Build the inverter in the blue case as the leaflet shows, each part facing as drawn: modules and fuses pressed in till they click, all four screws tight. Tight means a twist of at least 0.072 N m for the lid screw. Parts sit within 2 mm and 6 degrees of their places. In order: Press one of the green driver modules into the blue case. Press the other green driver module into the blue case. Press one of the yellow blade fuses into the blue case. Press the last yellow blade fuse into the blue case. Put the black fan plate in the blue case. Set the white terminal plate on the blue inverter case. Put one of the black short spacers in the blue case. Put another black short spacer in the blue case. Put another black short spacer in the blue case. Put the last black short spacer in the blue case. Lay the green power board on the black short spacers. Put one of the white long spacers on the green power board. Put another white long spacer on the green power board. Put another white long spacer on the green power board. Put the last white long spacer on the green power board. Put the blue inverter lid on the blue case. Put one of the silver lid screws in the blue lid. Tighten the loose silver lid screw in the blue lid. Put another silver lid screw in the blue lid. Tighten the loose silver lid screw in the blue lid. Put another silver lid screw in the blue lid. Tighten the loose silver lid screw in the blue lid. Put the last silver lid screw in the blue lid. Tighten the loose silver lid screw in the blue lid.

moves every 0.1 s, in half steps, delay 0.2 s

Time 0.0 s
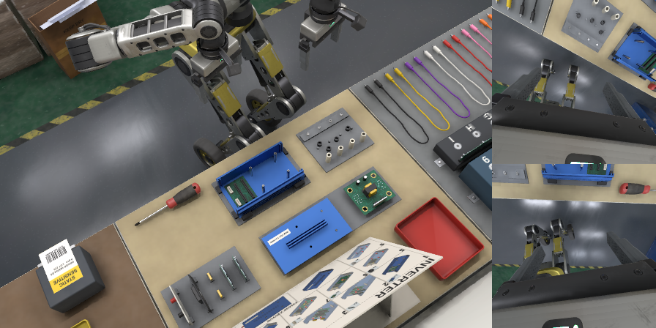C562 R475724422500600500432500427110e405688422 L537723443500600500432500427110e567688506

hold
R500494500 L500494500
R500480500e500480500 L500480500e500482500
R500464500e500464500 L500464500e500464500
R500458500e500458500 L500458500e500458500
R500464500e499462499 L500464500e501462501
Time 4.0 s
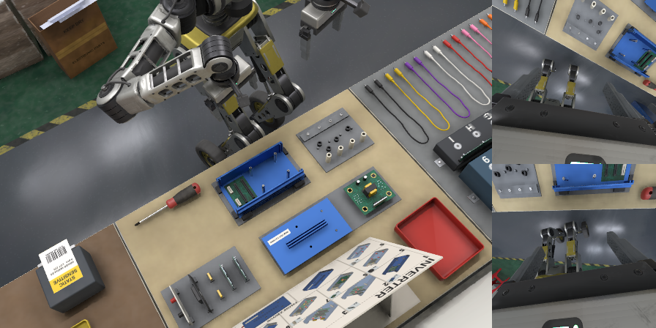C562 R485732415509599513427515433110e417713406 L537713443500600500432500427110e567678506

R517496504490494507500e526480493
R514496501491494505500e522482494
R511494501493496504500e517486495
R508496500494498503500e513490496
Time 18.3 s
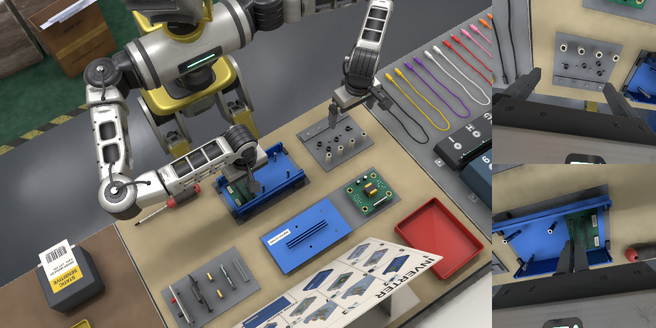C562 R488773378500600500415500447004e423720347 L559759419500600500413500451110e577710489

R499508499
R499518499500502500500
R499518499
R500514500
R500512500
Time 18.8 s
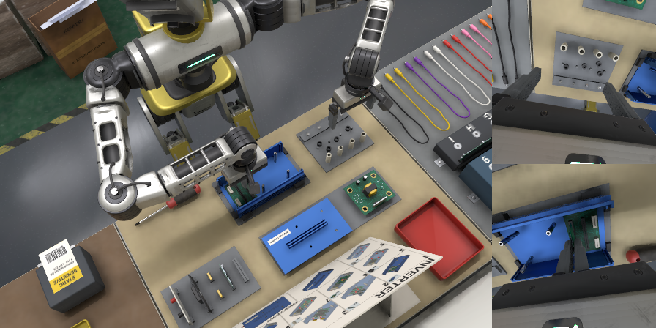C562 R488776378500600500415500447004e423722347 L559759419500600500413500451110e577710489

R500514500
R500518500
R500520500
R499516501
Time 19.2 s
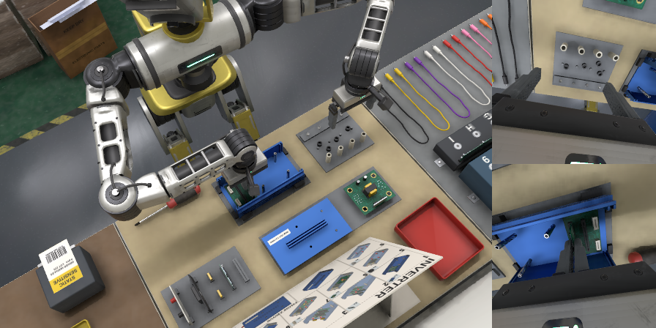C562 R488777378500600500415500448004e423723347 L559759419500600500413500451110e577709489

hold
hold
R499506501
R499498501
hold
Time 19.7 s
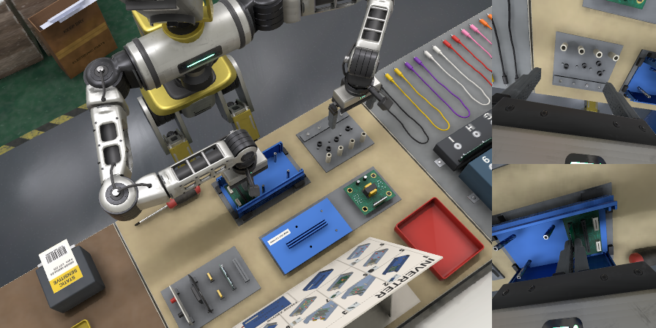C562 R488778378500600500415500448004e423723347 L559759419500600500413500451110e577710489

hold
R500496500500500500514
R500496500500500500507
hold
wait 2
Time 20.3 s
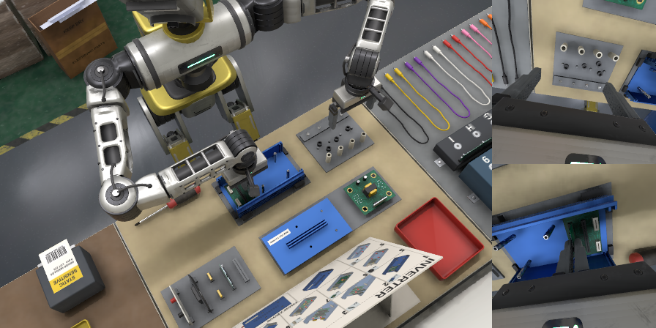C562 R488778378500600500415500448004e423723347 L559759419500600500413500451110e577710489

hold
R500498500
R500482500
R499464493
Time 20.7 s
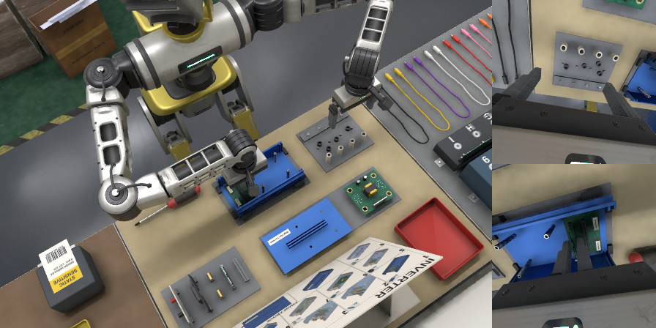C562 R488777378500600500415500448011e423723347 L559759419500600500413500451110e577709489

R493460466
R488466436499500501511
R483482416
R481496404
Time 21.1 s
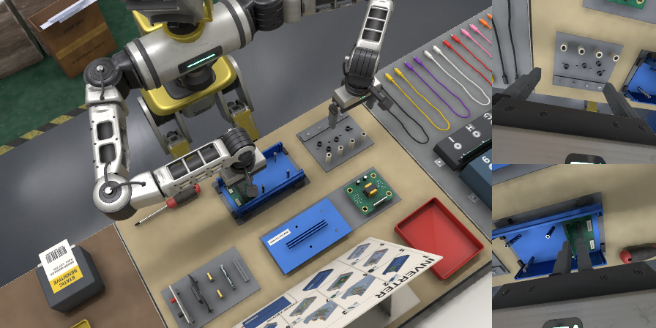C562 R487770373500600500415500448012e421719346 L559759419500600500413500451110e577710489

R480502400
R480502400
R481502401500500500500
R481502401
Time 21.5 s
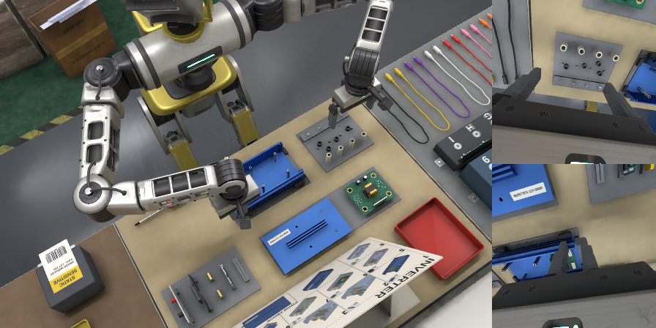C562 R482769352500600500415500448022e412717345 L559759419500600500413500451110e577710489

R481502401
R482500406
R484500417
R486502434
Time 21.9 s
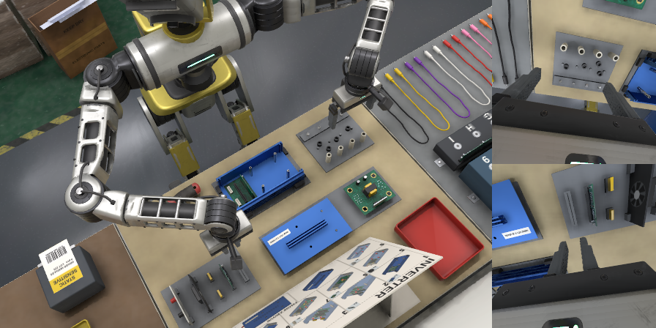C562 R478769331500600500415500448022e408717345 L559759419500600500413500451110e577710489

R491508457
R496514477
hold
hold
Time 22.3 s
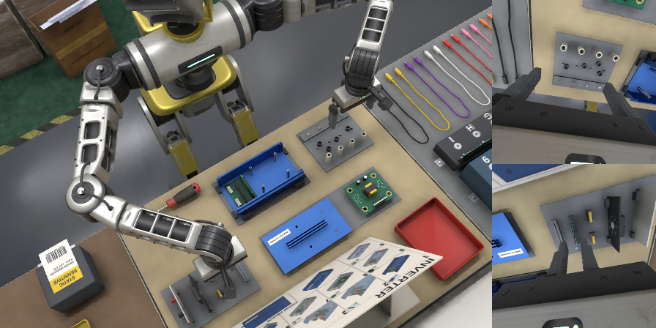C562 R475770319500600500415500448022e408717345 L559759419500600500413500451110e577710489

R500500500
hold
R500502500
R500510500
R501520501500498500500
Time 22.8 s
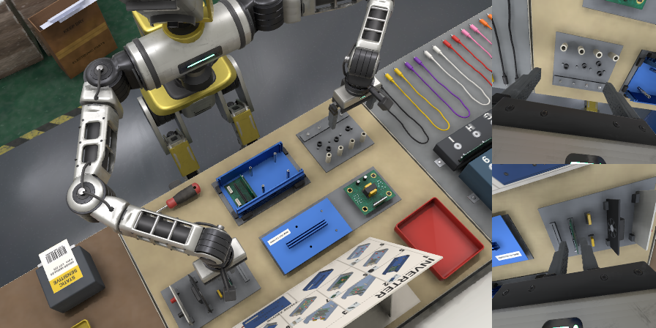C562 R475771317500600500415500448022e408717345 L559759419500600500413500451110e577710489

R501530501
R500534500
R500528500
R500518500
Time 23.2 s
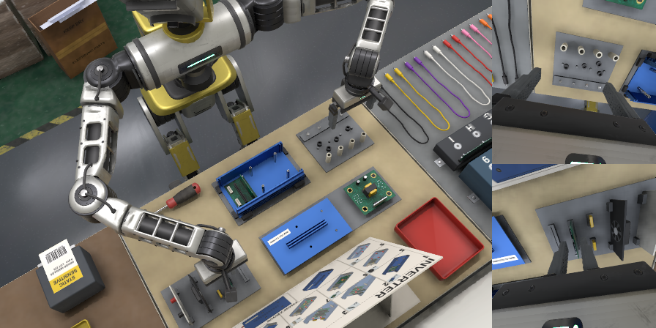C562 R475776318500600500415500447022e409719345 L559759419500600500413500451110e577710489

hold
hold
R500500500500500500478
hold
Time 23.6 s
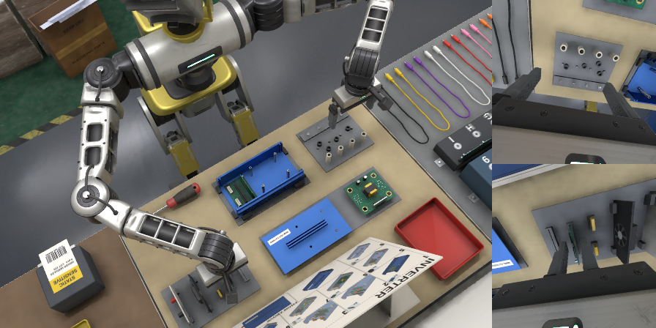C562 R475780318500600500415500447022e409721345 L559759419500600500413500451110e577710489

hold
hold
R500496500
R500480500
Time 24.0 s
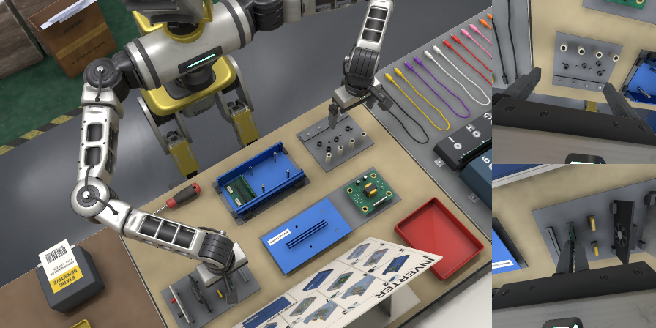C562 R475780318500600500415500447004e409721345 L559759419500600500413500451110e577710489

R500460500
R501444504
R502438514
R506450543
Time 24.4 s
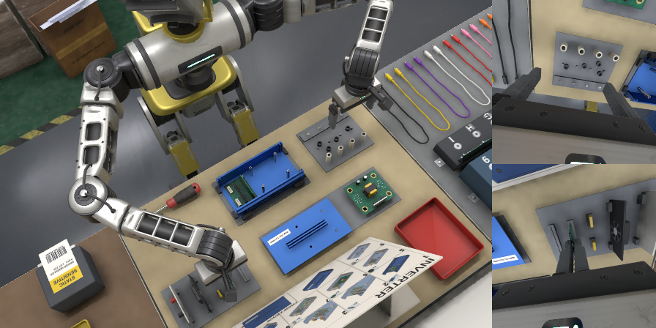C562 R475775317500600500415500447004e408719345 L559759419500600500413500451110e577710489

R507472574
R511488593
R513496598
R513500601
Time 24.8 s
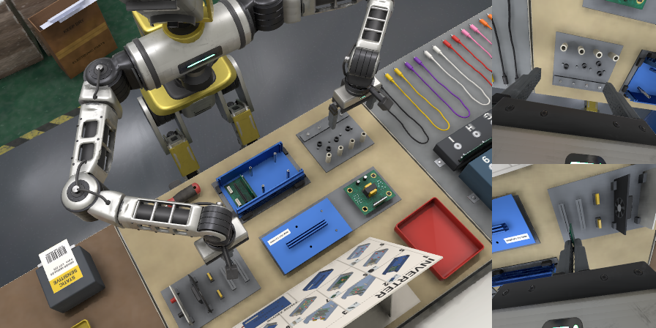C562 R477765329500600499415499447004e407715344 L559759419500600500413500451110e577710489

R512502600
R512502600
R512502600e524498500
R512502597 Le499492501
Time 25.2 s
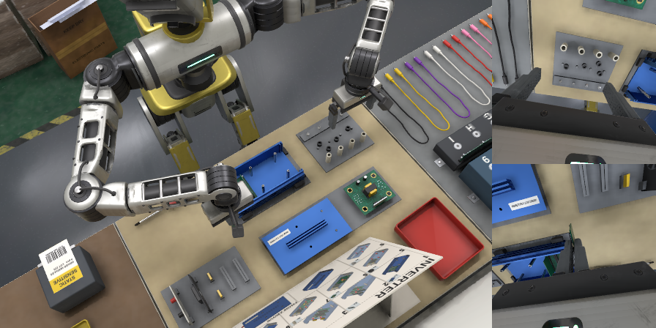C562 R480765351500600499415499447004e408715344 L559759419500600500413500451110e577710489

R512506591
R508524568
R505542541
R502540517
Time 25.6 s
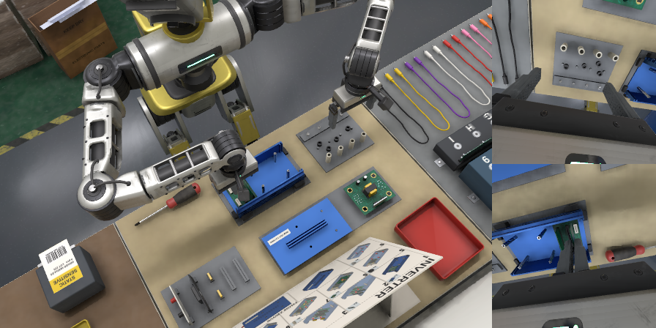C562 R482766372500600499415499447004e415715345 L559759419500600500413500451110e577708489

R501528504
R500514500
hold
hold
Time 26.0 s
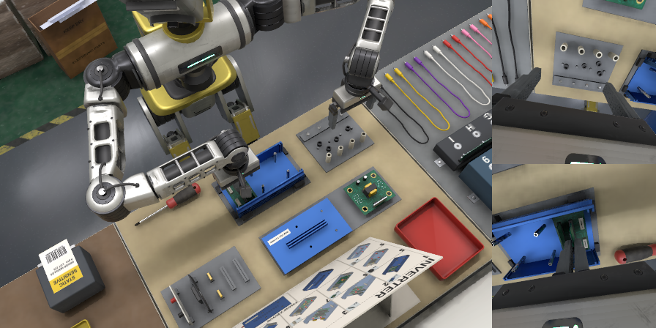C562 R483773375500600500415500447004e417719345 L559759419500600500413500451110e577708489

hold
R500510500
R499518501500502500500
R499518501
R500514500
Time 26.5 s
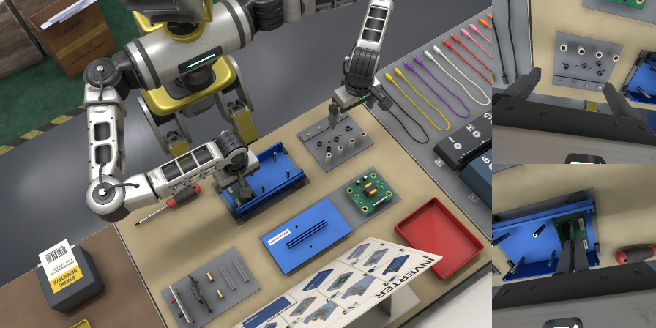C562 R483774375500600500415500447004e417720345 L559759419500600500413500451110e577709489

R499512499
R499514499
R500518500
R500518500
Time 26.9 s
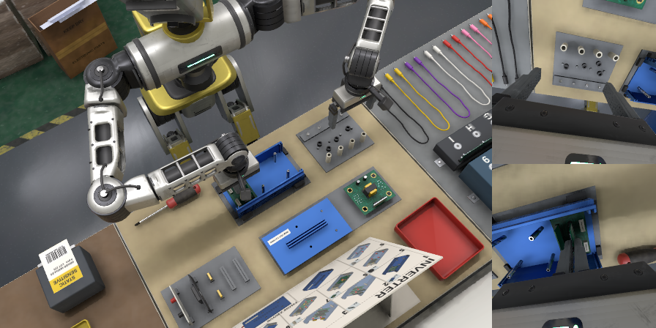C562 R483777375500600500415500448004e417721346 L559759419500600500413500451110e577708489

R500516500
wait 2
R499506499
R499500499
R500498500
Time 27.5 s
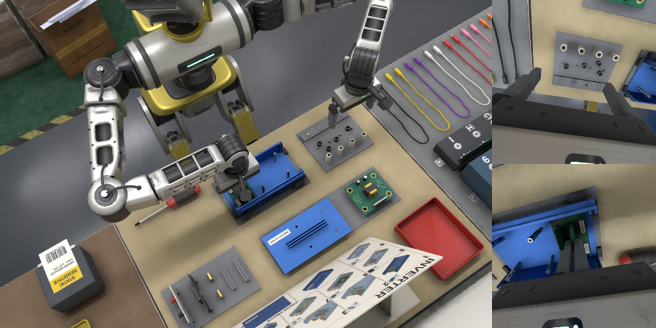C562 R483778375500600500415500448004e417722346 L559759420500600500413500451110e577708489

hold
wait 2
R500498500500500500515
R500498500500500500507
hold
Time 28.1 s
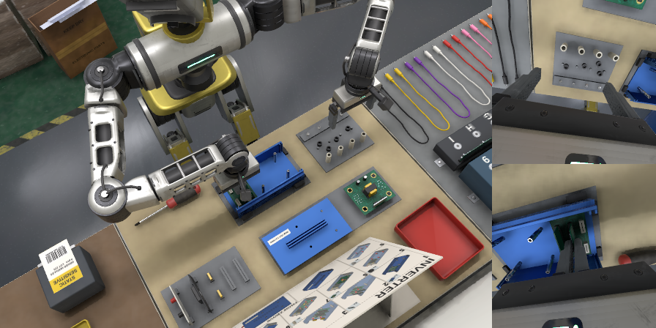C562 R483778375500600500415500448004e417722346 L559759419500600500413500451110e577709489

hold
R499488499
R499470499
R495458486
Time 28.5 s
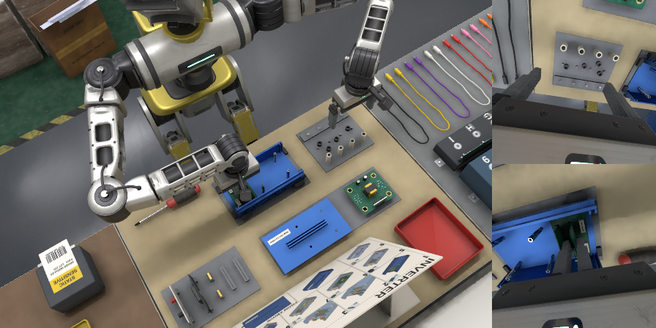C562 R483778375500600500415500448011e417722346 L559759419500600500413500451110e577708489

R488456460
R479468432500500500509
R475488415
R469500406
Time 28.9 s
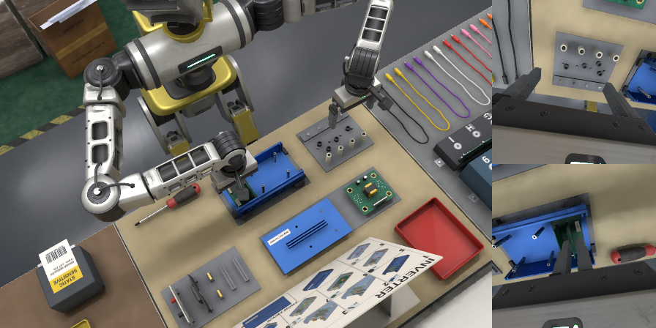C562 R481770371500600500415500448011e414718345 L559759419500600500413500451110e577709489

R470504404
R470504404
R470504404
R471504405
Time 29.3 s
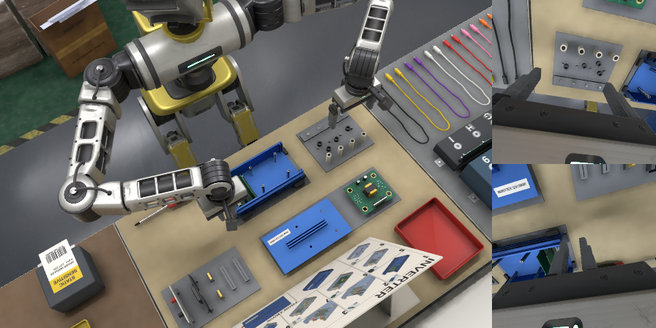C562 R475768351500600500415500448020e403716345 L559759419500600500413500451110e577709489

R471504405
R473504414
R477504427
R484506447
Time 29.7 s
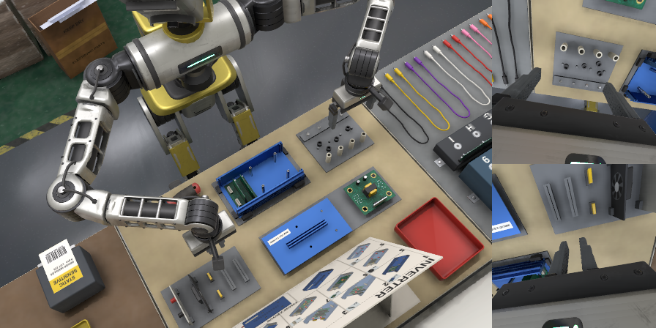C562 R468769330500600500415500447020e398716345 L559759419500600500413500451110e577709489

R492512470
R495514488
hold
R500502500
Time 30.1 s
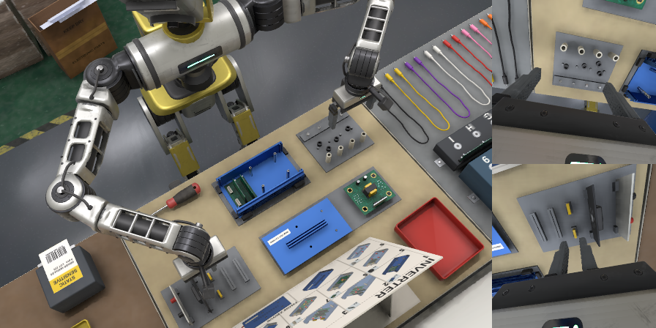C562 R464771318500600500415500447020e397717345 L559759419500600500413500451110e577709489

hold
hold
R501518499500498500500
R501534499
R500542500
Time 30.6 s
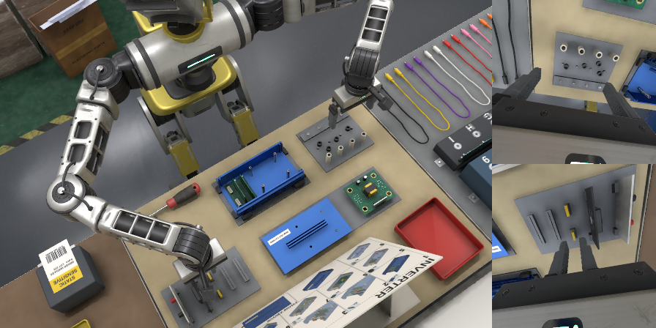C562 R464772318500600500415500448020e397717345 L559759419500600500413500451110e577709489

R501538501
R500528500
R500518500
hold
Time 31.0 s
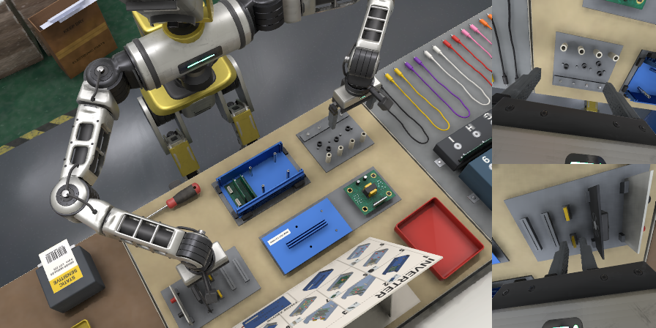C562 R464780318500600500415500447020e398721346 L559759419500600500413500451110e577709489

hold
R500498500500500500480
hold
R500500500
